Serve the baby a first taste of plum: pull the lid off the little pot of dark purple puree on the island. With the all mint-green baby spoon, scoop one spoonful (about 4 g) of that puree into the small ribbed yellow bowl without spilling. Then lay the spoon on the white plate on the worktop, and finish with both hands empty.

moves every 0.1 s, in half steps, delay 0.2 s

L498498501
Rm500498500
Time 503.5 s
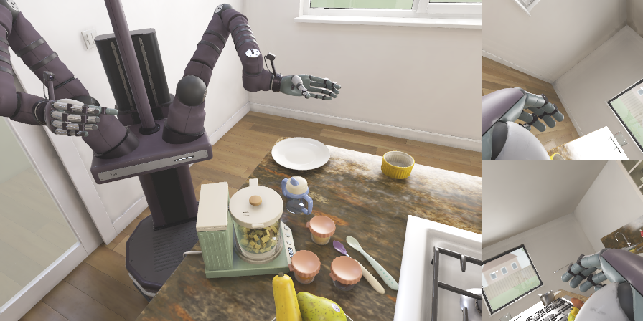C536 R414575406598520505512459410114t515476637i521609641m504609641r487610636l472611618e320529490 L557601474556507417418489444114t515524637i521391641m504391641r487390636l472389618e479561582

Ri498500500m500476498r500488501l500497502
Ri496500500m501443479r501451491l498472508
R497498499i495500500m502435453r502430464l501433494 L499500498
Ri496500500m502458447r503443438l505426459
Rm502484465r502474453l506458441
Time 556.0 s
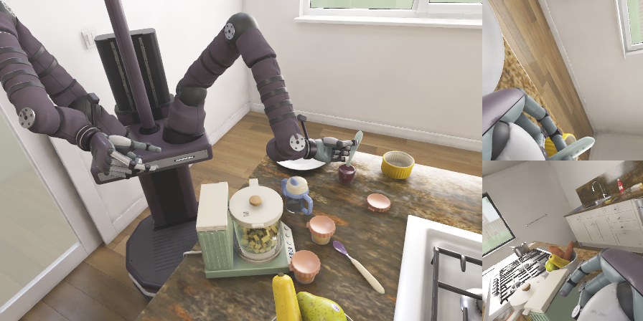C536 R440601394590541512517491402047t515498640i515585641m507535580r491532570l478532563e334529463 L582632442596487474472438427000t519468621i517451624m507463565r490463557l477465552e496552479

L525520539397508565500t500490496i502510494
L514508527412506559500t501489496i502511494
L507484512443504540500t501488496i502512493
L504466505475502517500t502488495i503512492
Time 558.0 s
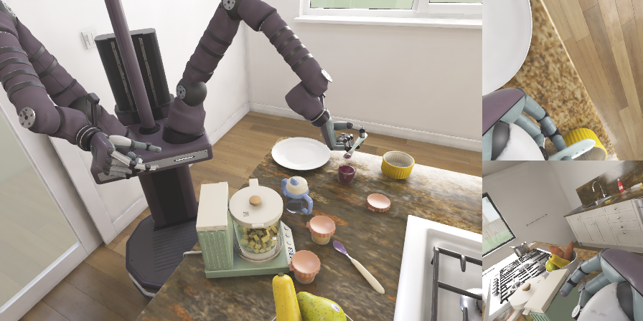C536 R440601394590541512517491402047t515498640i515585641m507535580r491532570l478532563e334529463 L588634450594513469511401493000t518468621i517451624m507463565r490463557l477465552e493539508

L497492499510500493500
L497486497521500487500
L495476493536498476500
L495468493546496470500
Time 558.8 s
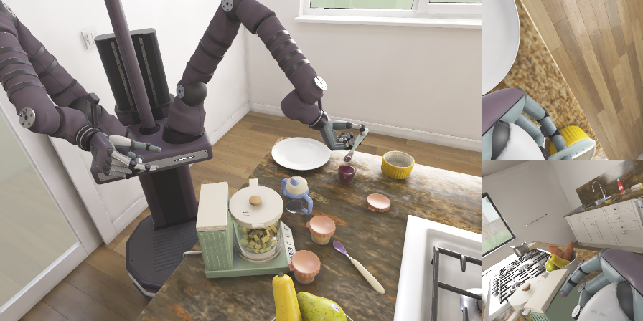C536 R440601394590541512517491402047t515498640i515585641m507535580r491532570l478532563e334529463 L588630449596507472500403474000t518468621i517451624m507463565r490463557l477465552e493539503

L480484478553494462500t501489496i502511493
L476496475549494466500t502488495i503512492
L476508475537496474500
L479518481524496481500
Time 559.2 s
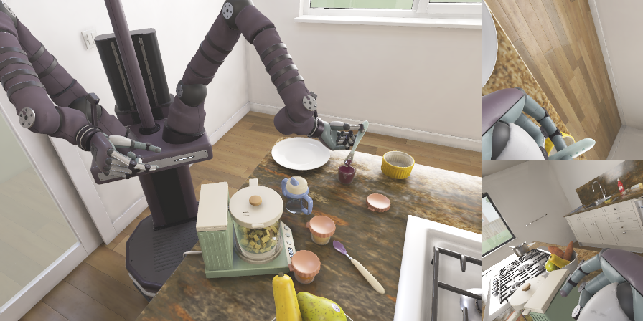C536 R440601394590541512517491402047t515498640i515585641m507535580r491532570l478532563e334529463 L586625447596494474480421442000t518468621i517451623m507463565r490463557l477465552e494543493

L482524484514498487500
L484526487t501492497i502509495
L486526488505500496500t500495499i501506497
L490520491
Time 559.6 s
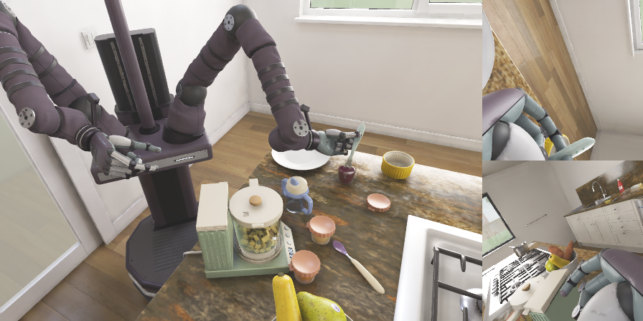C536 R440601394590541512517491402047t515498640i515585641m507535580r491532570l478532563e334529463 L583627444596486475472435429000t518468620i517451623m507463565r490463557l477465552e496549483

L493512494
hold
hold
L500500504494500502500
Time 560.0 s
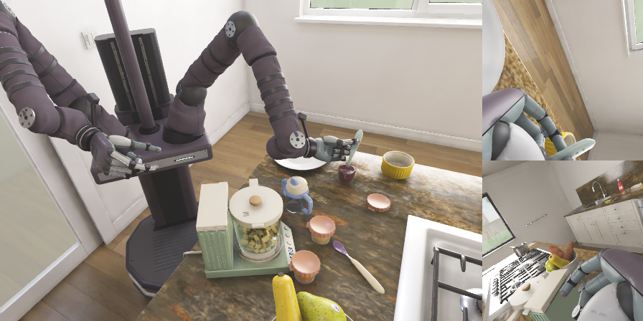C536 R440601394590541512517491402047t515498640i515585641m507535580r491532570l478532563e334529463 L581631442595485474471437428000t518468621i517451624m507463565r490463557l477465552e496552479

L512510517466502521500
L526522530432506544500
L534536540406508560500t501494498
L534544538395510564500t501492497i502508495
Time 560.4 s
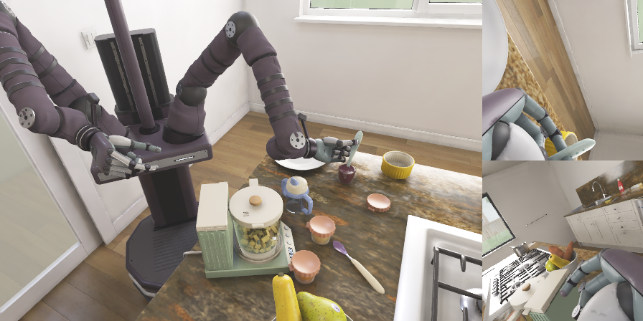C536 R440601394590541512517491402047t515498640i515585641m507535580r491532570l478532563e334529463 L582632442596486475472433431000t518468621i517451624m507463565r490463557l477465552e497551480

L524542531399508565500t501491496i502509494
L516530522412506559500t501490496i502510494
L509490516441504540500t501489496i502511493
L507458510471502519500t502488495i503512492
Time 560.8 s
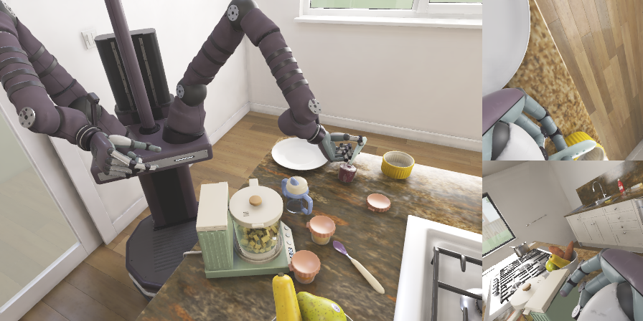C536 R440601394590541512517491402047t515498640i515585641m507535580r491532570l478532563e334529463 L588639448596505474498403476000t518468621i518451623m507463565r490463557l477465552e497544498

L504452505
L502468504500502500500i503512493
Lt501492497i502509495
Lt501495499i501506497
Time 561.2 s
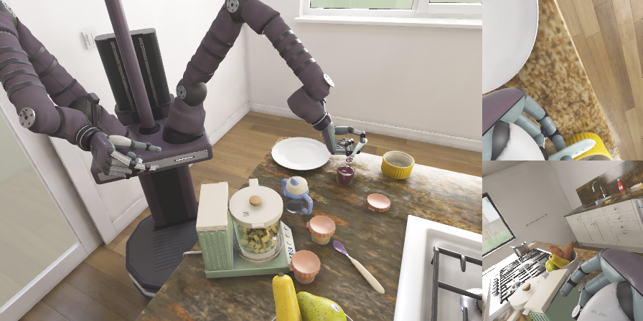C536 R440601394590541512517491402047t515498640i515585641m507535580r491532570l478532563e334529463 L589637449594514470515401500000t518467620i517451623m507463565r490463557l477465552e495540508

hold
L496498502
hold
hold
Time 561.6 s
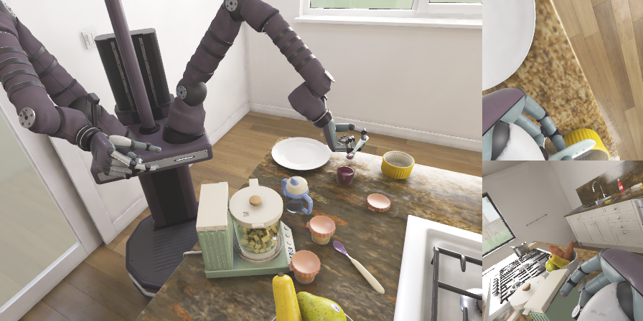C536 R440601394590541512517491402047t515498640i515585641m507535580r491532570l478532563e334529463 L589636450594514470515401500000t518468621i517451624m507463565r490463557l477465552e495540509

hold
hold
hold
hold
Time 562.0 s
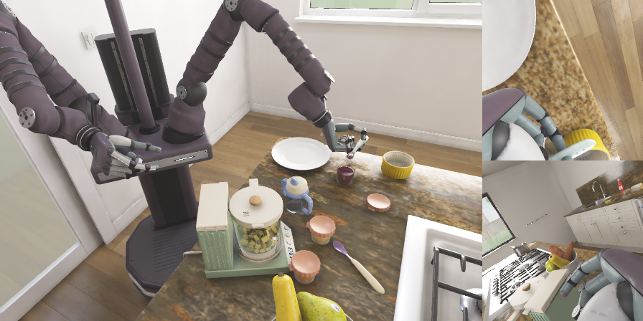C536 R440601394590541512517491402047t515498640i515585641m507535580r491532570l478532563e334529463 L589636450594514470515401500000t518468621i517451624m507463565r490463557l477465552e495539509

hold
hold
hold
hold
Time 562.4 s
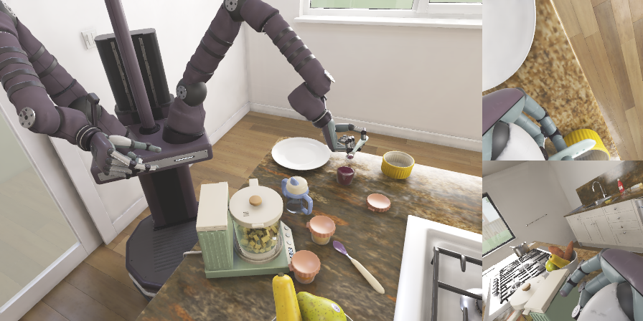C536 R440601394590541512517491402047t515498640i515585641m507535580r491532570l478532563e334529463 L589636450594514470515401500000t518468621i517451624m507463565r490463557l477465552e495539509

hold
hold
L503498503498500494500
L510494504495500489500
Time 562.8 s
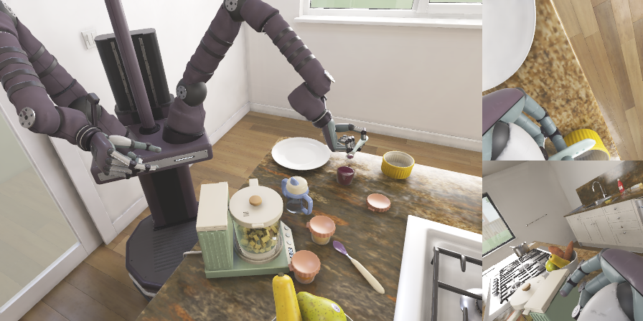C536 R440601394590541512517491402047t515498640i515585641m507535580r491532570l478532563e334529463 L589636450594514470515401500000t518468621i517451624m507463565r490463557l477465552e495539509

L522494506
L534492509497498493500
L547492513
L556492515
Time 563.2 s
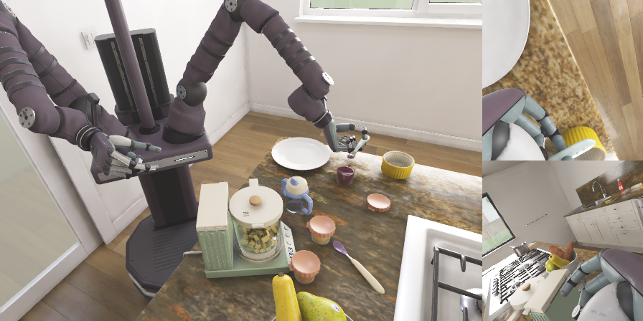C536 R440601394590541512517491402047t515498640i515585641m507535580r491532570l478532563e334529463 L591635450595510469511401501000t518468621i517451624m507463565r490463557l477465552e495540508

L566494518500498500500
L573496519
L578498521500498500500
L580502520500498500500
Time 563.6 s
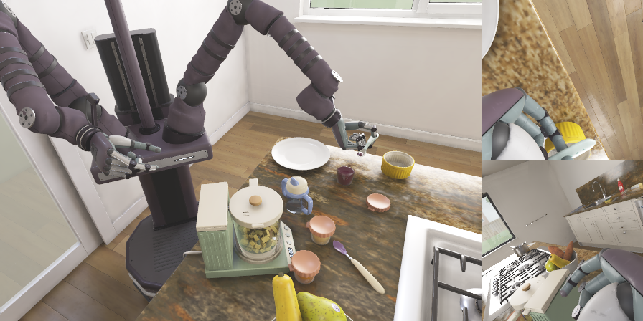C536 R440601394590541512517491402047t515498640i515585641m507535580r491532570l478532563e334529463 L599635452595509471510400502000t518468621i517451624m507463565r490463557l477465552e498542507

L580502520t500494498
L578506521497498499500
L574506521t501492497i502508495
L569508519499498498500t501491497i502509495
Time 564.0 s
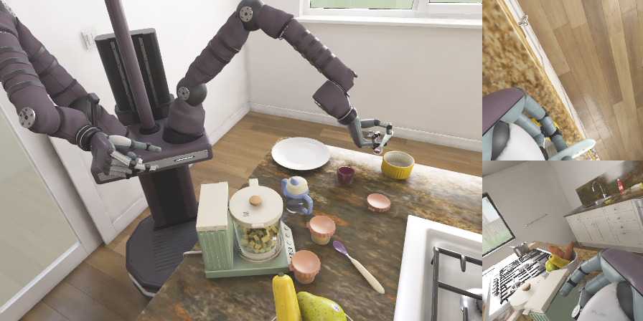C536 R440601394590541512517491402047t515498640i515585641m507535580r491532570l478532563e334529463 L613635455596509472510401502000t518468621i517451624m507463565r490463557l477465552e505548509

L559508516t501492497i502508495
L549508514500498500500t501495498i501506497
L536506513
L525502507502500499500
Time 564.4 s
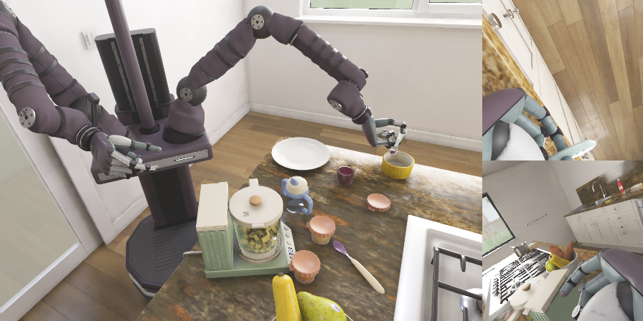C536 R440601394590541512517491402047t515498640i515585641m507535580r491532570l478532563e334529463 L625637457596509473510400502000t518468621i518451624m507463565r490463557l477465552e512555512

L509496501511500491500
L498488494523500484500
L491480489533500475500
L489474489538500473500t501493497i501507495
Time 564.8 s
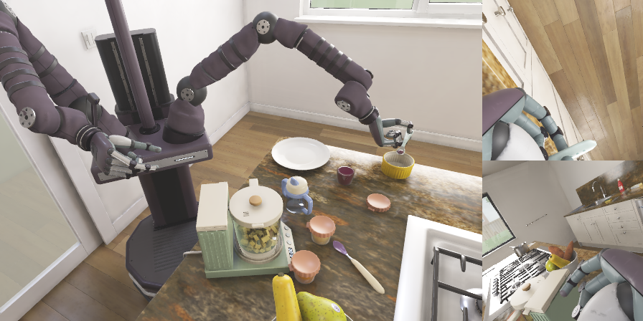C536 R440601394590541512517491402047t515498640i515585641m507535580r491532570l478532563e334529463 L630638459596509474509400501000t518468621i518451624m507463565r490463557l477465552e515559513

L492472491539500470500t501492497i501509495
L492470491539498470500t501491496i502510494
L491472489539498470500t501489496i502511494
L489472489539498470500t501488496i502512493
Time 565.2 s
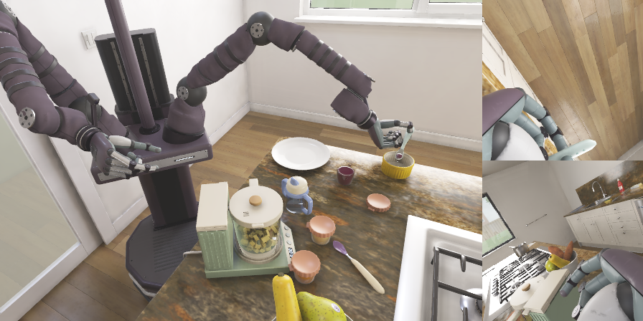C536 R440601394590541512517491402047t515498640i515585641m507535580r491532570l478532563e334529463 L629635457597500474495402482000t518468621i518451623m507463565r490463557l477465552e510556499

L489472489539498470500t501488495i500513492
L489474489538498471500
L489474489538498471500i496512491
L488478488538498471500
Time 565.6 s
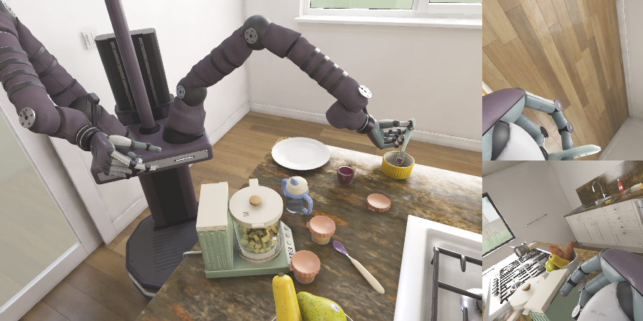C536 R440601394590541512517491402047t515498640i515585641m507535580r491532570l478532563e334529463 L628631455596491473480410461000t518468621i525452623m507463565r490463557l477465552e507557488

L485478485539500470500t503488495i501512493
L483482481538500473500
L483484481533500475500
L484488483526498480500
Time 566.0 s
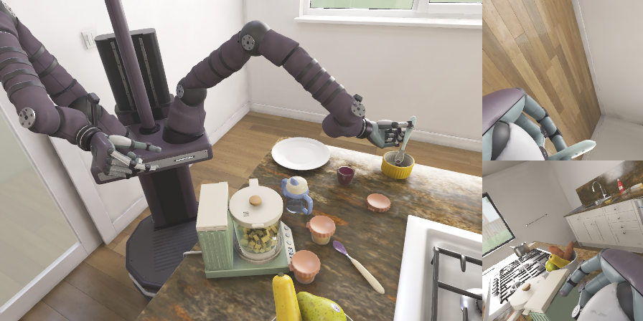C536 R440601394590541512517491402047t515498640i515585641m507535580r491532570l478532563e334529463 L626627453594482470467425443000t517468621i517451623m507463565r490463557l477465552e505559481

L489490489518498486500t502490496i502510494
Lt502493498i501506496
L497496499503500497500t502495498i501505497
hold
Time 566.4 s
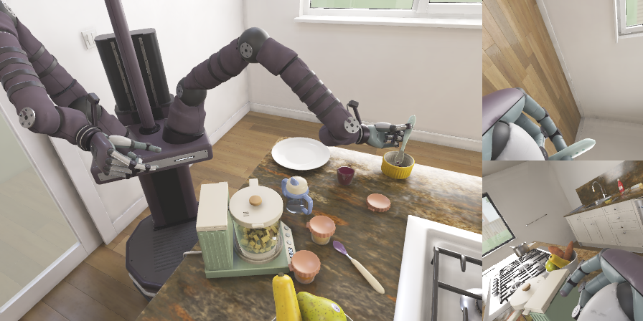C536 R440601394590541512517491402047t515498640i515585641m507535580r491532570l478532563e334529463 L624625450591476467460439432000t518468621i517451623m507463565r490463557l477465552e504563476

hold
hold
L496496502
hold
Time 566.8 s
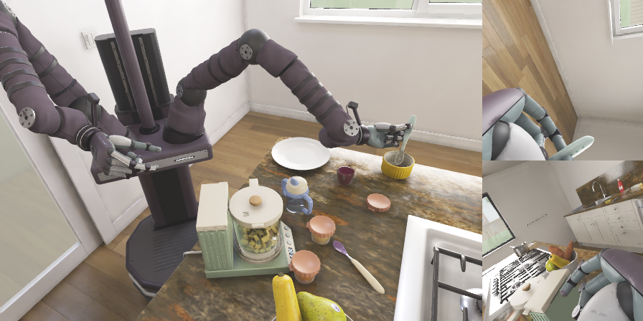C536 R440601394590541512517491402047t515498640i515585641m507535580r491532570l478532563e334529463 L624625450591476467459441431000t519468621i517451624m507463565r490463557l477465552e504563475

hold
hold
hold
hold
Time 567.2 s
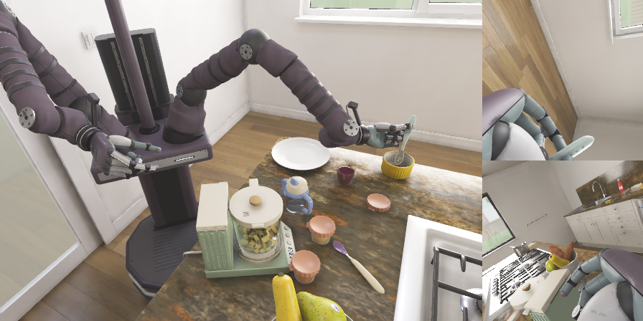C536 R440601394590541512517491402047t515498640i515585641m507535580r491532570l478532563e334529463 L624625450591476467459441431000t519468621i517451624m507463565r490463557l477465552e504563475

hold
Lt500495499
hold
L496486500
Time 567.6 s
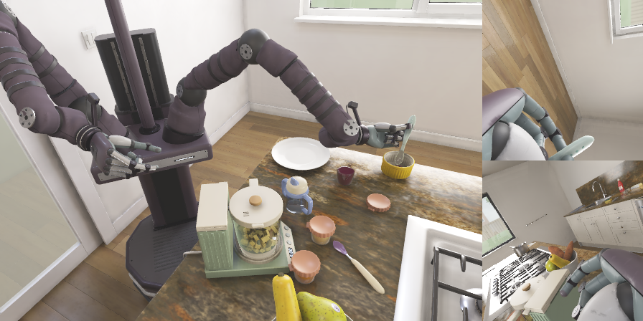C536 R440601394590541512517491402047t515498640i515585641m507535580r491532570l478532563e334529463 L624625450591476467459441431000t519468621i517451624m507463565r490463557l477465552e504563475

L491470499
L480450498
L464438496499498503500
L435444495499496507500
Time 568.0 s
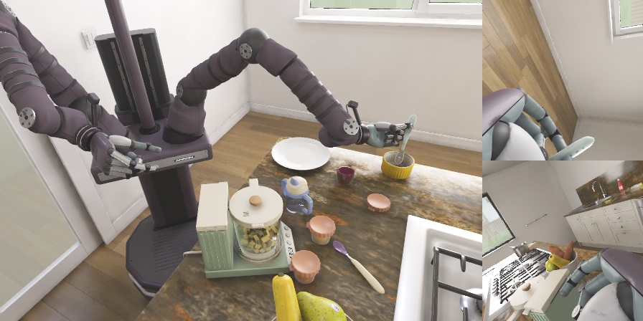C536 R440601394590541512517491402047t515498640i515585641m507535580r491532570l478532563e334529463 L623624449591476467459441431000t519468621i517451624m507463565r490463557l477465552e504562476

L406460494498494512500
L382482494498492516500t500494498i501506496
L369494493499492518500t500493497i501508495
L370502490498492516500t500491497i502509495
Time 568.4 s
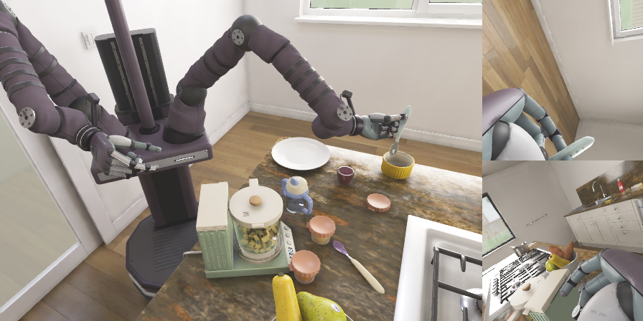C536 R440601394590541512517491402047t515498640i515585641m507535580r491532570l478532563e334529463 L615615449592478468462439430000t519468621i517451624m507463565r490463557l477465552e498553481

L375508488499494513500t501490497i502510494
L397514487t501489496i502511493
L420516486500498504500t501488495i503513492
L450514491
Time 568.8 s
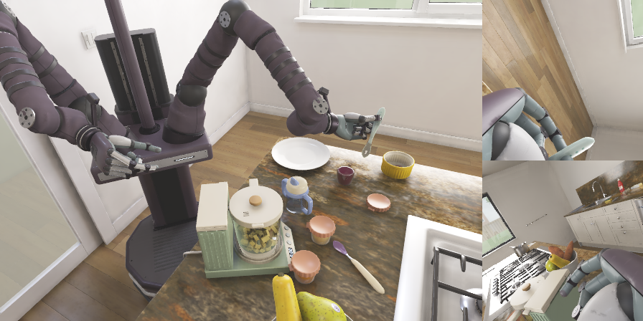C536 R440601394590541512517491402047t515498640i515585641m507535580r491532570l478532563e334529463 L595616448595487472470436429000t518468621i517451623m507463565r490463557l477465552e491544486

Lt501491497i502511494
Lt500495499i501507496
Li501506497
Li501506496
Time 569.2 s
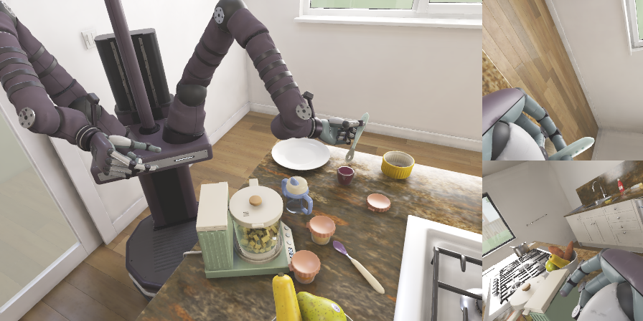C536 R440601394590541512517491402047t515498640i515585641m507535580r491532570l478532563e334529463 L585618446596489473472435429000t518467621i517451623m507463565r490463557l477465552e489542486

hold
L498500501
L495506498501500497500
L492516492503500497500
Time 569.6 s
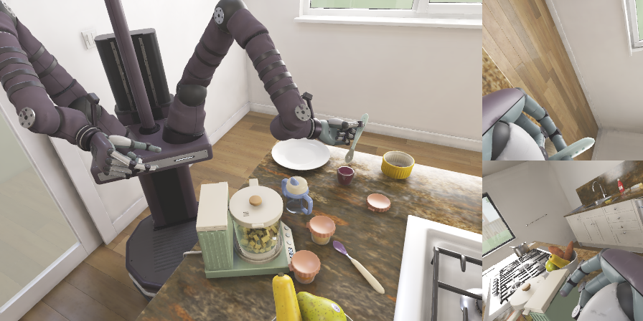C536 R440601394590541512517491402047t515498640i515585641m507535580r491532570l478532563e334529463 L585619446596489473472435429000t518468621i517450624m507463565r490463557l477465552e489543486

L489528489505500496500
L487536486505502496500
L486538487
L486536488
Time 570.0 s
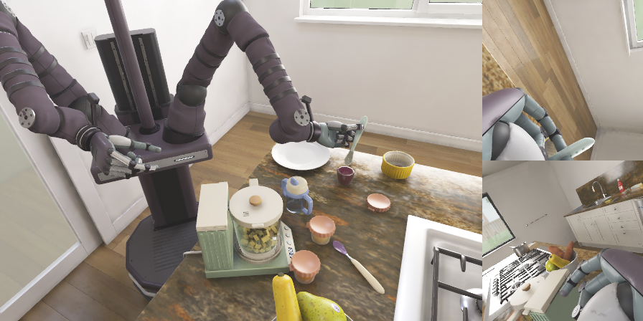C536 R440601394590541512517491402047t515498640i515585641m507535580r491532570l478532563e334529463 L584621444595488473471436428000t518468621i517450624m507463565r490463557l477465552e489544483

L487534490499500498500
L487532490
L490526491498500501500
L493520494495500504500
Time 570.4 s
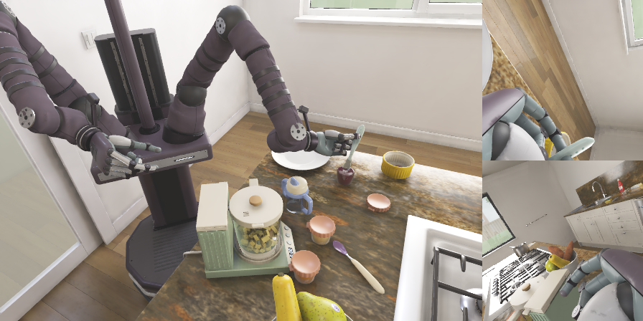C536 R440601394590541512517491402047t515498640i515585641m507535580r491532570l478532563e334529463 L582627442595487472470438428000t518468621i517450624m507463565r490463557l477465552e490548478

L499514503484500509500
L504512509474502515500
L509512516466502521500
L510512518462504523500
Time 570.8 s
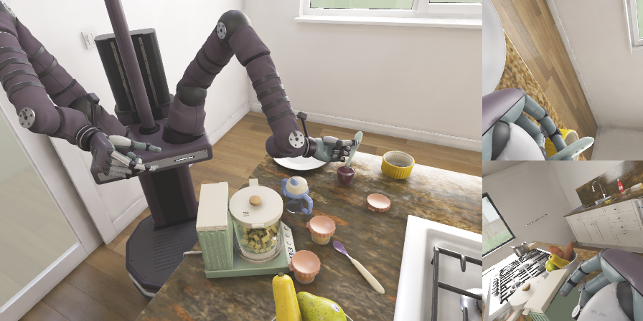C536 R440601394590541512517491402047t515498640i515585641m507535580r491532570l478532563e334529463 L581631441595488472471435429000t518468621i517450624m507463565r490463557l477465552e491550476

L512510517462504523500t501494498i502508496
L512510517466504521500t501493497i502509495
L510508513468502518500t501491496i502510494
L507508512474502515500t500493497i501508495
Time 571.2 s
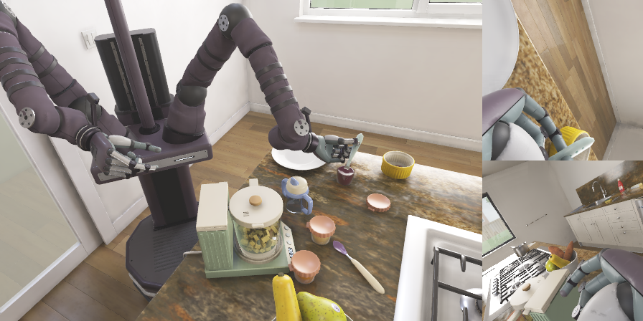C536 R440601394590541512517491402047t515498640i515585641m507535580r491532570l478532563e334529463 L583634443596493473478420444000t518468621i517450624m507463565r490463557l477465552e492546483

L503506507482502510500t500495498i501506496
L503502507490502507500
L500500504
L499498503496500502500
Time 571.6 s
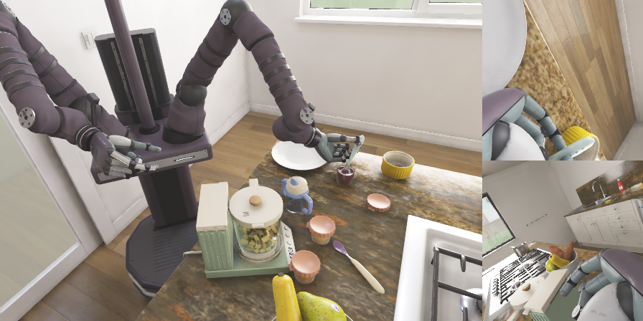C536 R440601394590541512517491402047t515498640i515585641m507535580r491532570l478532563e334529463 L585636445596498472486410458000t518468621i517451623m507463565r490463557l477465552e493544488

L499498503496500502500
L500500504493500505500
L503506507482500510500
L507512510470502517500
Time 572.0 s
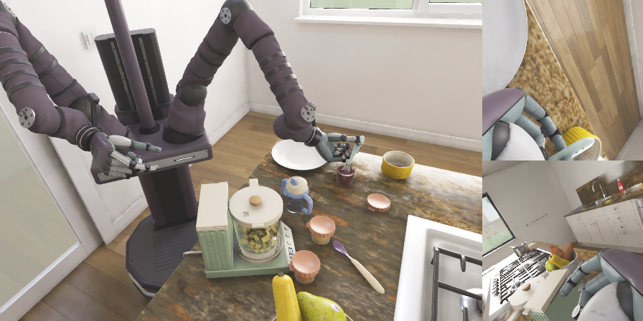C536 R440601394590541512517491402047t515498640i515585641m507535580r491532570l478532563e334529463 L585636445596498472487409460000t518468621i517451623m507463565r490463557l477465552e493544489

L510518513460502524500
L512520512455502528500
L509516511454502530500t501493498i502508496
L505510507458500529500t501492497i502509495
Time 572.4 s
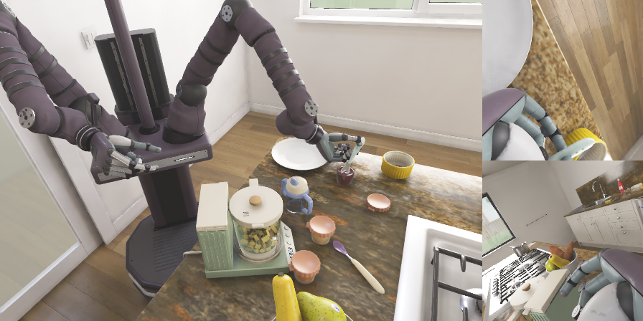C536 R440601394590541512517491402047t515498640i515585641m507535580r491532570l478532563e334529463 L586638446596502472494404473000t518468621i517451623m507463565r490463557l477465552e493543493

L501498502466500523500t501490497i502510494
L497486499478500516500t501489496i501512493
L497474497489502509500
L495470498t501493498i501508495
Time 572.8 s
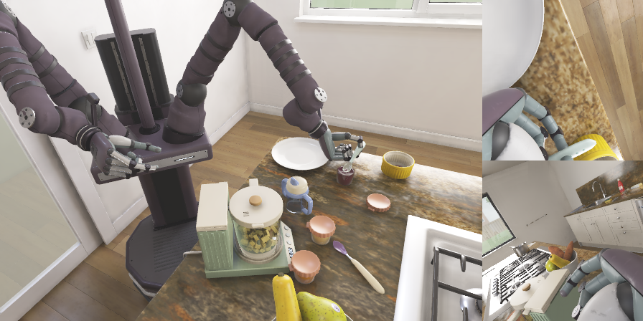C536 R440601394590541512517491402047t515498640i515585641m507535580r491532570l478532563e334529463 L587641447595510470509401496000t518468621i519451623m507463565r490463557l477465552e494541499

L496478500t500495499i501506497
Lt501495499
hold
L498496501
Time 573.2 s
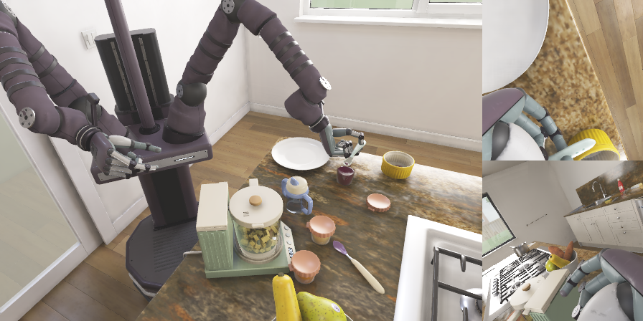C536 R440601394590541512517491402047t515498640i515585641m507535580r491532570l478532563e334529463 L587638447594513469513401501000t518468621i518451624m507463565r490463557l477465552e493539503

hold
hold
hold
hold
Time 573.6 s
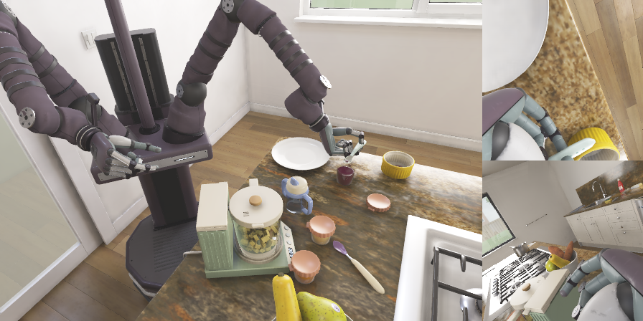C536 R440601394590541512517491402047t515498640i515585641m507535580r491532570l478532563e334529463 L587637447594513469514401501000t518468621i517451624m507463565r490463557l477465552e493539504

hold
L496492502509500492500
L496484502521500482500
L496472500535500470500
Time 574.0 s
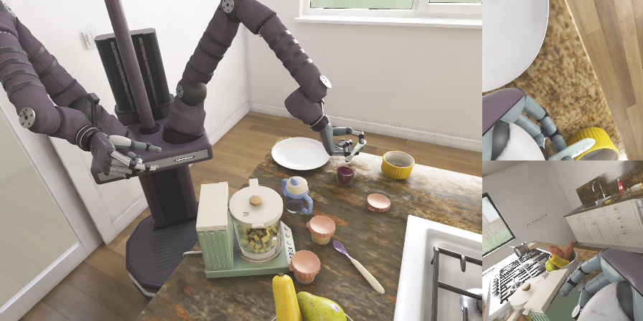C536 R440601394590541512517491402047t515498640i515585641m507535580r491532570l478532563e334529463 L587637447594513469514401501000t518468621i517451624m507463565r490463557l477465552e493539504

L496460502544500462500
L496454502553500456500t500493497i501508495
L494452502557500454500t501492497i502509494
L491456499559500455500t501491496i502510493
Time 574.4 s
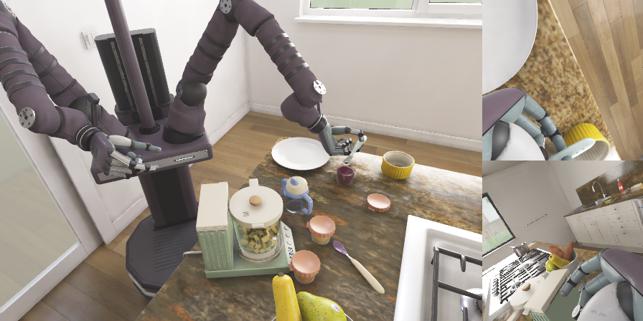C536 R440601394590541512517491402047t515498640i515585641m507535580r491532570l478532563e334529463 L587634447595506470501401485000t518468621i517451624m507463565r490463557l477465552e492539500

L489462494560498457500t501490496i502511493
L484474487560494463500t501489496i503512493
L481486480558488469500t501488495i503512492
L477502477551488476500
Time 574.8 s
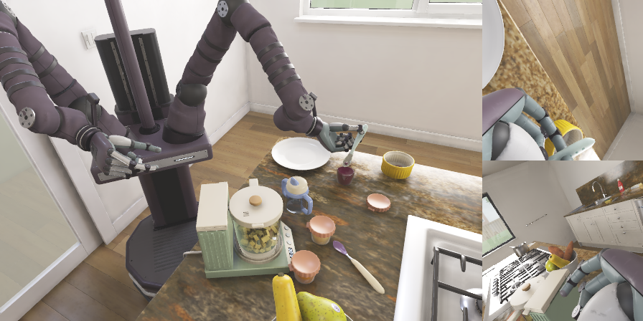C536 R440601394590541512517491402047t515498640i515585641m507535580r491532570l478532563e334529463 L586626447595492469478413455000t518468621i517451623m507463565r490463557l477465552e491541493

L478514479539488484500
L481522482523492488500
L482528484512496493500t500492498i502509495
L486528487t500496499i501506497
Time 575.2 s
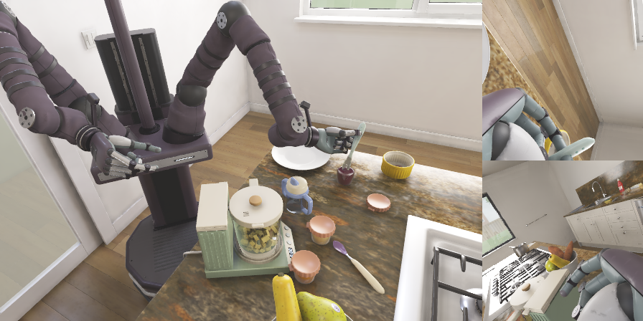C536 R440601394590541512517491402047t515498640i515585641m507535580r491532570l478532563e334529463 L583625443595487470469435431000t518467620i517451623m507463565r490463557l477465552e491546482

L489524489
L494516496t500495498
hold
hold
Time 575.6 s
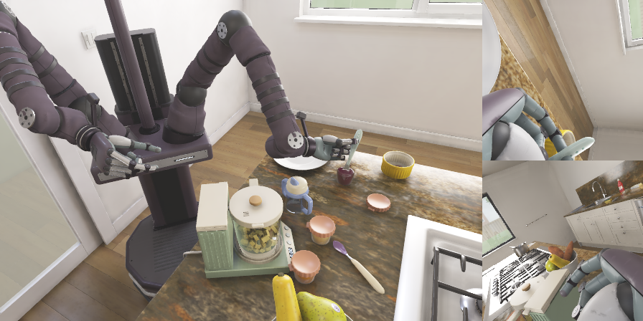C536 R440601394590541512517491402047t515498640i515585641m507535580r491532570l478532563e334529463 L581630441595486471469439427000t518468621i517451624m507463565r490463557l477465552e491550475

L500500504494502502500
L512508519458508518500
L526518537415516536500
L534530549383512556500t500494498i501507496
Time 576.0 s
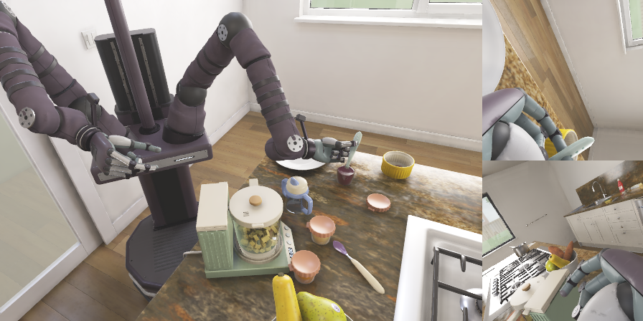C536 R440601394590541512517491402047t515498640i515585641m507535580r491532570l478532563e334529463 L581631440595486471469439427000t518468621i517451624m507463565r490463557l477465552e491551475

L530536550375502568500t500492497i501508495
L516528537390494569500t500491497i502509495
L502512521414490558500t501490497i502510494
L495494504t501489496i502511493
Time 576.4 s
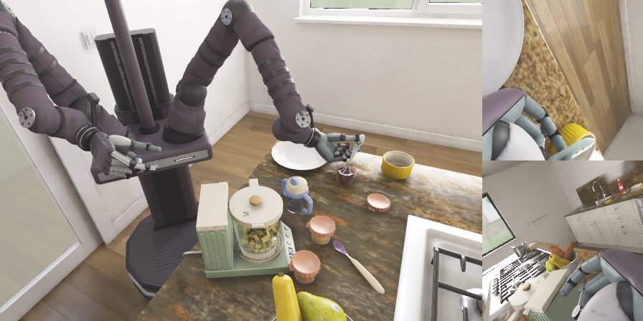C536 R440601394590541512517491402047t515498640i515585641m507535580r491532570l478532563e334529463 L586636447596494472485406470000t518468621i517451623m507463565r490463557l477465552e494543491

L497484493478502516500t501488495i503513492
L501484487498512501500
L503490488505516496500t501492497i502509494
Lt500496499i501506497
